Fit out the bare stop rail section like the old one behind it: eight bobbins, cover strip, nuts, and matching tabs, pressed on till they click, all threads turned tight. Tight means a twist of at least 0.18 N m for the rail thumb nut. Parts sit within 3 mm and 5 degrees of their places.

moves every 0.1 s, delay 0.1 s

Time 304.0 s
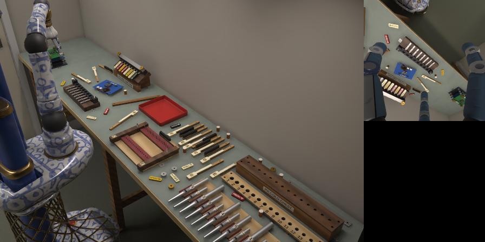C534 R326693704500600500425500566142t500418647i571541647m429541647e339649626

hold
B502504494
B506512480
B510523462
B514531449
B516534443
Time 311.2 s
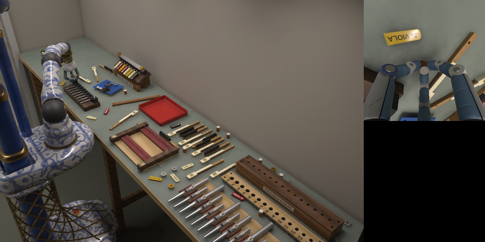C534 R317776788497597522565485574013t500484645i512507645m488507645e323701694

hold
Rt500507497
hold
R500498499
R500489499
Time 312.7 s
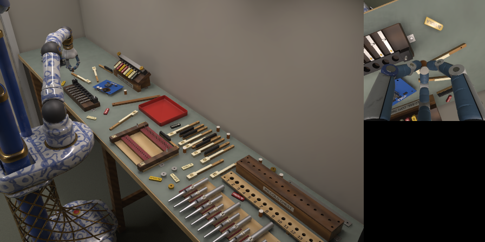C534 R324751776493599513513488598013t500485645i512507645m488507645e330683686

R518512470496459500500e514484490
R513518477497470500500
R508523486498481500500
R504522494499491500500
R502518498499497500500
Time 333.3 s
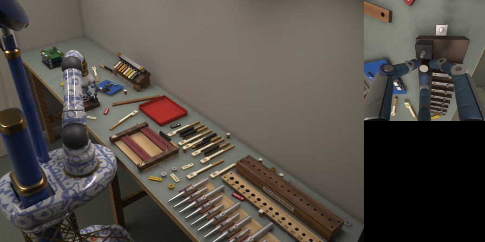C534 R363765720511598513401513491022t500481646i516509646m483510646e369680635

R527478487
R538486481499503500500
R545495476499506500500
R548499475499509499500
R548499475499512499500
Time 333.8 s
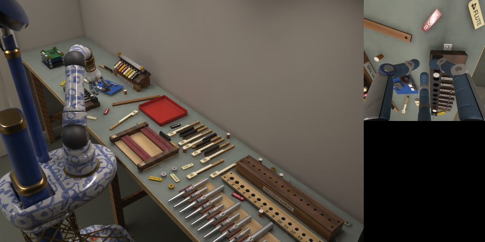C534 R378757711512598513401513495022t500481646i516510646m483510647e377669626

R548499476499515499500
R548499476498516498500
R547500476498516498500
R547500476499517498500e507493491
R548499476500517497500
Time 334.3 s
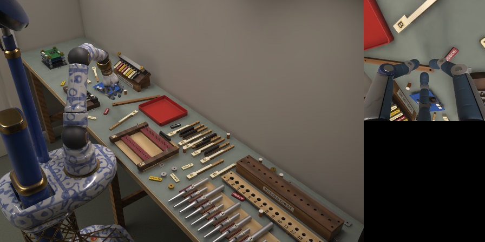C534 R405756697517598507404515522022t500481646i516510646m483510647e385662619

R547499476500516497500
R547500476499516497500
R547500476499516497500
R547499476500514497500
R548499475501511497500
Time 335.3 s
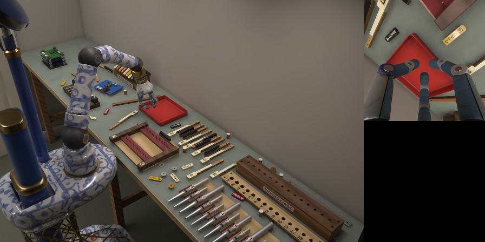C534 R454757671525597499423521561022t500481646i516510646m483510646e398659612

hold
R500500500
hold
hold
B500494500
B500482500
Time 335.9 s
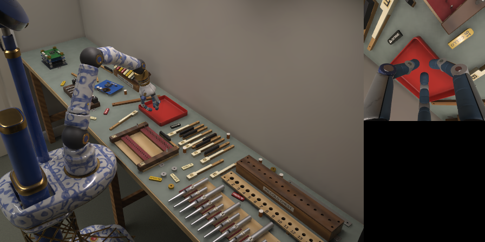C534 R457759669525597498423521561022t500481646i516510646m483510646e399660612

B500469500
B500459500
B501453499
B501448499
B500446500
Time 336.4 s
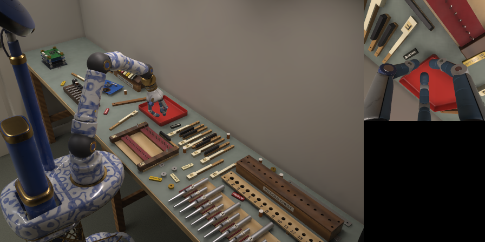C534 R469759653525597498423521561022t500481646i516510646m483510646e410660598

B500447500
B500452500
B501459500
B501470500
B500481500
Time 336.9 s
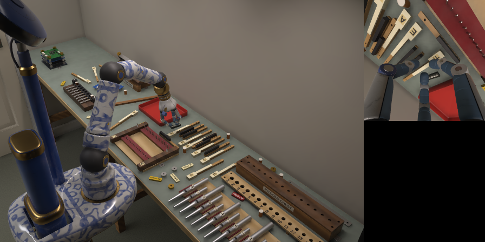C534 R485759632525597499423521561022t500481646i516510646m483510646e426660576

hold
hold
hold
hold
hold
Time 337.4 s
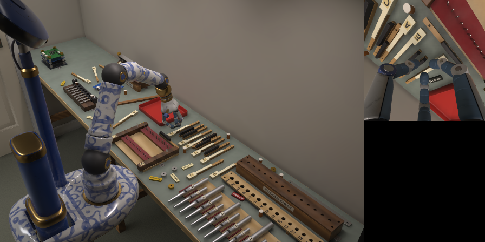C534 R487759630525597498423521561022t500481646i516510646m483510646e429660572

hold
R502500499
R510500495500502500500
R519500490500505499500
R531500484501507498500
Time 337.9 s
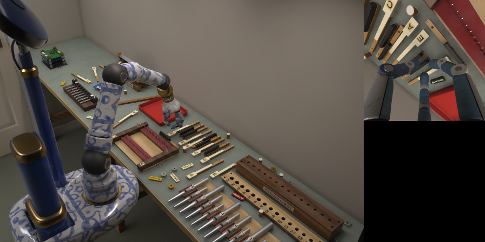C534 R490759628525597498425521562022t500481646i516510646m483510646e430660572

R540500479501509498500
R545500477501510498500
R547499477501511497500
R546500476501511497500
R546500476501510497500
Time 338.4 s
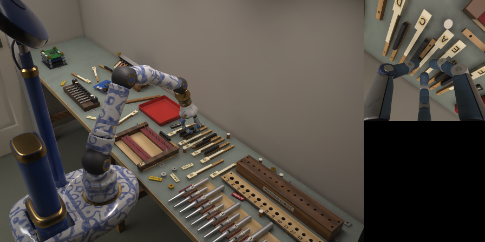C534 R512759616528596494438523575022t500481646i516510646m483510647e438663571

R547500476501510496500
R546500477501510496500
R547500476501511496500
R547500476501511497500
R546500477501510496500e523518501
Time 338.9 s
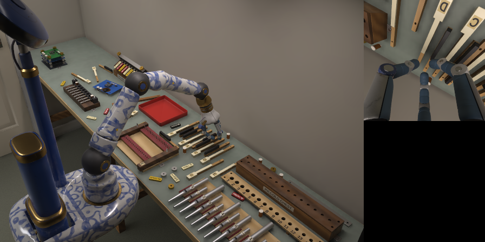C534 R538759602532594490456524586022t500481646i516510646m483510646e451669571

R546500476502510496500e523519500
R545501477502510496500
R544501477502509496500
R543502478502509496500
R540504479501509496500
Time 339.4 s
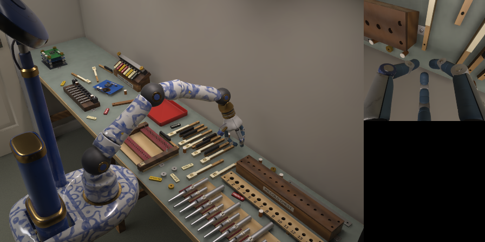C534 R563759589535592486474524594022t500481646i516510646m483510647e465681570

R538507481501508496500
R534510483502507496500
R523513488501505497500
R512514494
R504509498
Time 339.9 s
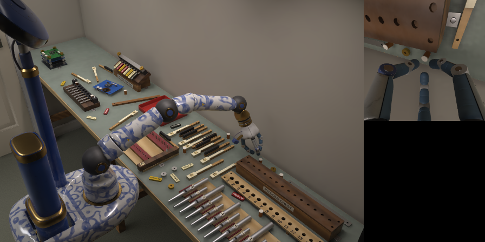C534 R579764580538591483488523596022t500481646i516510646m483510647e478697565

R501503499501500499500
R500500500
hold
R501501500t500497500i503502500m497502500
R504510499t500496500
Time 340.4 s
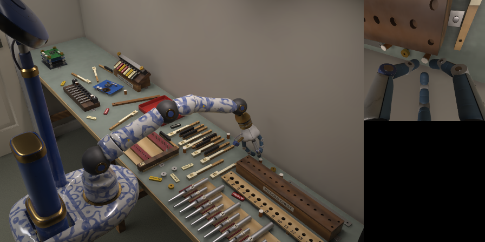C534 R580766579539591484488523597022t500481646i516510646m483510646e479698565

R508520499
R509522499
R508518498
R504510498
hold
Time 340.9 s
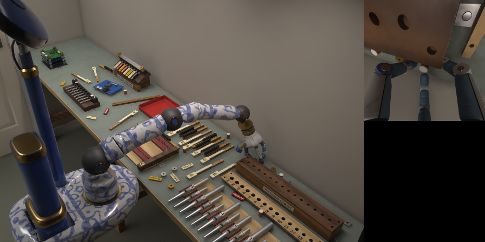C534 R584775578539591483488523597030t500477646i519511646m480511647e483707564

R500500501
hold
hold
Rt500502500i499499500m502499500
Rt500508500i494496500m507496500
Rt500503500i499499500m502499500
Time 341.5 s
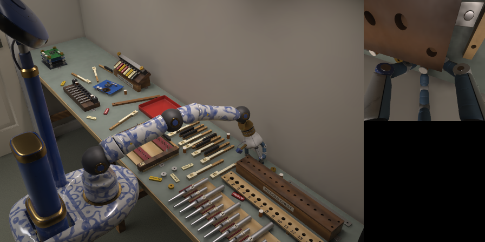C534 R584776579539591484488523597029t500477646i519511646m481511647e483708564

Rt500504499i494497498m506496498
Rt500503500i498499500m503498500
Rt500504500i497498500m504498500
Ri498499501
Rt500501500i499500500
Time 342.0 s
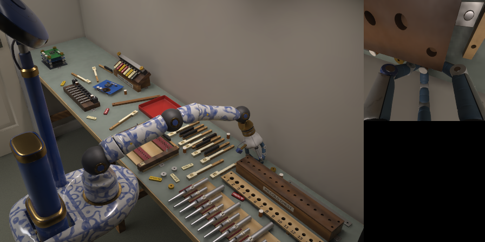C534 R584776579539591484488523597016t500484647i514508646m486508647e483708564

Rt500504497i495497497m506496496
Rt500508496i491494495m510494494
Rt500509496i489494494m512493493
Rm510494494
hold
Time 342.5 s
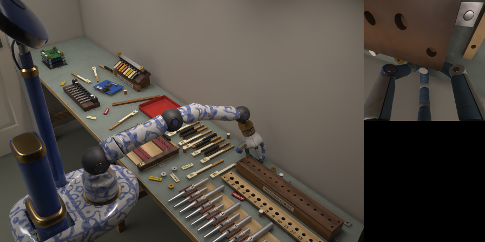C534 R584776579539591484488523597013t500485646i513508646m488507646e483708564

hold
R499489500
R496477500
R490471504500499500500
R484470509499498500500
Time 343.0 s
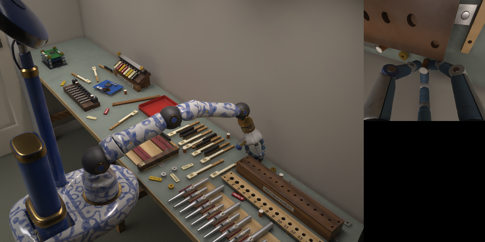C534 R583769579539591484488523597013t500485646i513508645m488507645e482705564

R475473513499497501500
R467479516500496501500
R460485519500494501500
R457490521500494502500
R455494522500494502500
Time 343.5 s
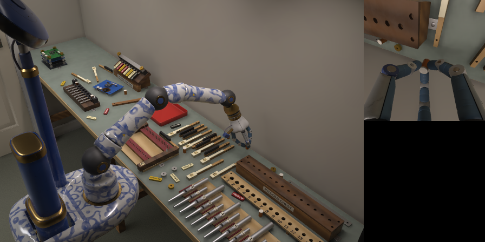C534 R566758588540591487480523595013t500485646i513508645m488507645e469684568

R453497523500493502500e466474508
R452499523500493502500
R452499523500494502500
R452499523500494501500
R452499523500493501500
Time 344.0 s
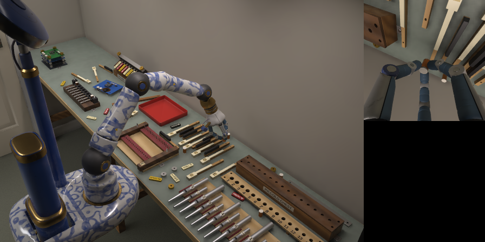C534 R541757601539592492468522592013t500485646i513508645m488507645e451670571

R451499524499493501500
R452499523500493502500
R451500523500493502500
R451499523500493501500
R452499524500493501500
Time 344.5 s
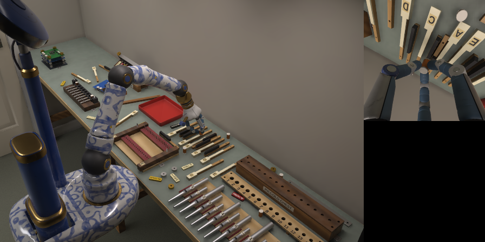C534 R514757614539592497455521587013t500485646i513508645m488507645e435661571

R452499523500493501500i490494494m509493495
R453499523500494501500
R452499523500494500500e477496502
R453500523500493500500e478497502
R452500523500493501500e481498501
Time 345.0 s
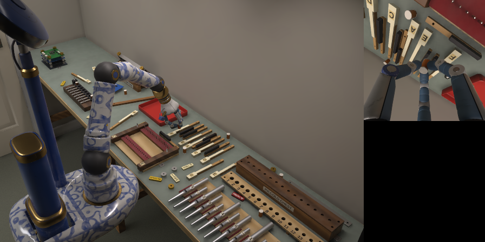C534 R488756628539592502444521580013t500485646i512507645m488507646e422657570

R451499523500493501500
R453499523500493500500
R452500523500493500500
R452500523501493500500
R453499523501493500500
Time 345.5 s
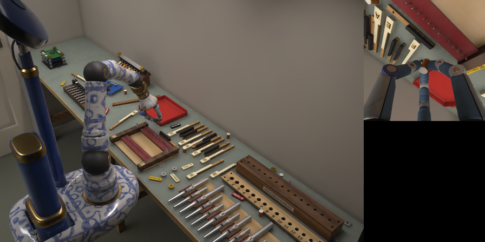C534 R461756641538592508434521572013t500485646i512507645m488507646e412657571

R457499521500494500500
R466500516500495500500
R478500510500497500500
R488499506
hold
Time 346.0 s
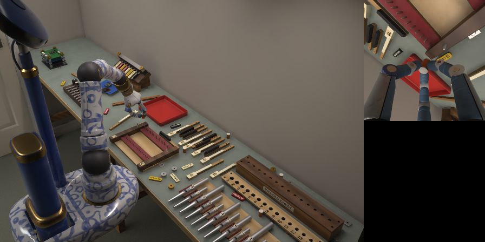C534 R443756651538592511428521566013t500485646i512507645m488507646e405659574

hold
hold
R501500500500499500500
Rt500508496i492494496
B500504500
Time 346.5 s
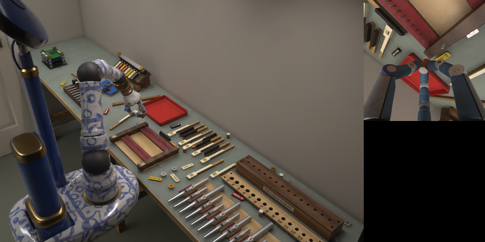C534 R443756651538592512428521566013t500485646i512507645m488507646e405659574

B500510500
R499500500 B500517500
B500524500
B500530500
B500535501
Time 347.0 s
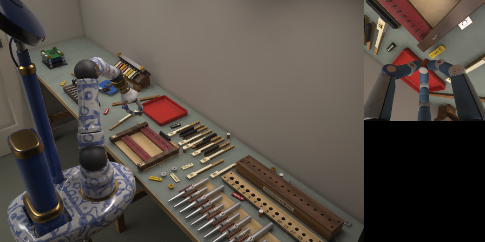C534 R438756658537592512428521566013t500485646i513507645m488507646e401659579

B500539501
B500542500
B500544500
B500545500
B500545500
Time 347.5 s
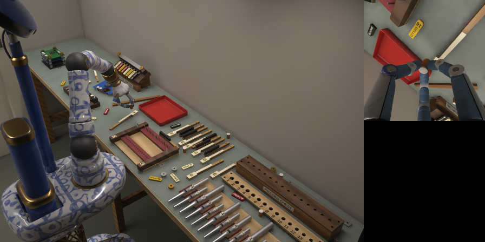C534 R424756676538592512427521565013t500485646i513507645m488507646e388659597

B499544501
B499542501
B500539500
B500534500
B500528500
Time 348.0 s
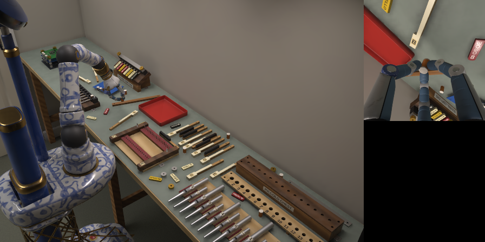C534 R410756695538592512427521565013t500485646i513507645m488507646e374659616

B500522500
B500515500
B500509500
hold
hold
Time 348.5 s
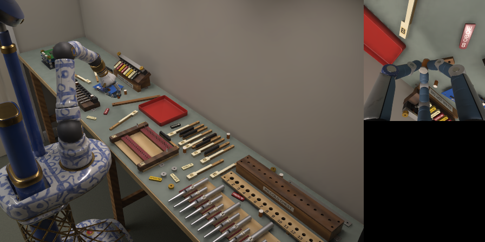C534 R404756702538592512427521565013t500485646i513507645m488507646e367659625

hold
hold
hold
R492497504500499500500
R482494509500497500500
R470494514500496499500
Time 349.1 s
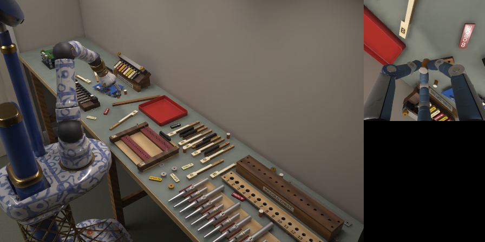C534 R403756703537592512427521565013t500485646i513507645m488507646e367659625

R461496518501495499500
R456498521501493500500i491495495m509493495
R456499521500493500500
R457500521500494499500
R458502520501494499500
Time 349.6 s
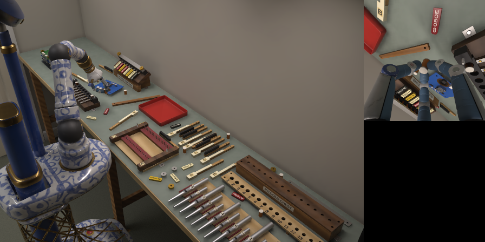C534 R382754713537592516421522557013t500485646i512507645m488507646e360663629

R461503519501494500500
R465505517501494500500
R470510515501495499500
R475514512501496499500
R485516507
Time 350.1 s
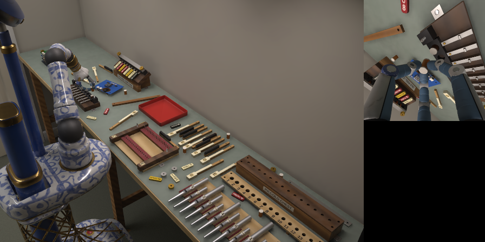C534 R362757724537591521416523548013t500485646i512507645m488507646e352671636

R495516502
R500510500
hold
hold
hold
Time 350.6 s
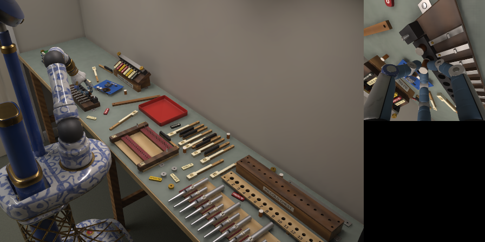C534 R358763726537590522415523547013t500485646i512507645m488507646e349674638

hold
R500500500500500501500
R500500500497500503500
R500500500495500505500
R500501500494500506500
R500501500494500506500
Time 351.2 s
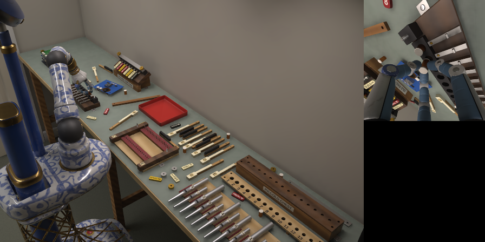C534 R358763726532593517414521546013t500485646i512507645m488507646e352675640

R500502500496500504500
R501504500
R500505500
R500505500
R500505500
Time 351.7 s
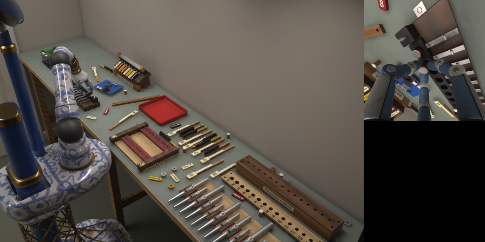C534 R358765725527595513413519545013t500485646i512507645m488507646e354677642

R500504500
hold
hold
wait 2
Rt500506497i494495497m507495497
Rt500502499i498498499m503498499
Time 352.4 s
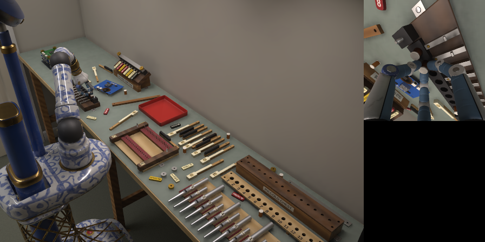C534 R358767726527595513413519545013t500485646i512507645m488507646e354678643

Rt500499500i501500500m499500500
Rt500499500i501501500m499501500
Rt500498500i501501500m498501500
Ri502501500
hold
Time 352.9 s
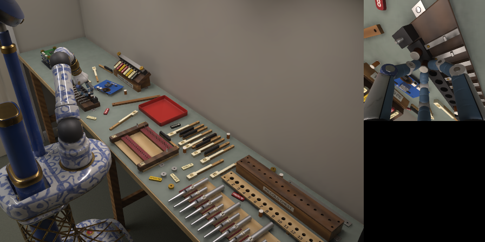C534 R358767726527595513413519545017t500483646i514508646m486508646e354678643

Rt500499500m498501500
Rt500498500i502501501m498502500
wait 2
Rm499501500
hold
R500498500
R500489499
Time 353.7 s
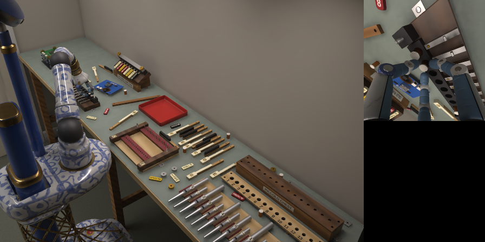C534 R358767726527595513413519545023t500480646i516509646m483510646e354678643

R503480498
R513476493i501501500e504486489
R525477488
R537486482500502500500
R545496478501504500500
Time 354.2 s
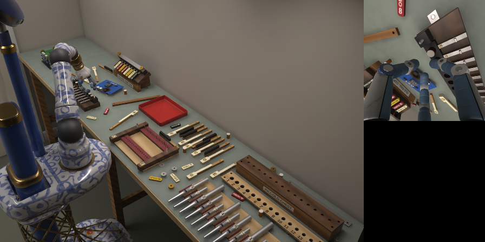C534 R365756721527595513413519545024t500480646i517510646m483510646e357671638

R547499477501506500500
R547499476501508500500
R549500476502510500500
R548500476503511500500
R547500476503511500500
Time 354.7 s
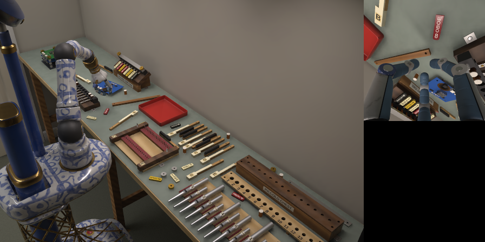C534 R392756708529595513420516558024t500480646i517510646m483510646e367661628

R547500476503511500500
R548499477503512500500
R548499477503512500500
R547500476503511500500
R547500476503511500500e511496493
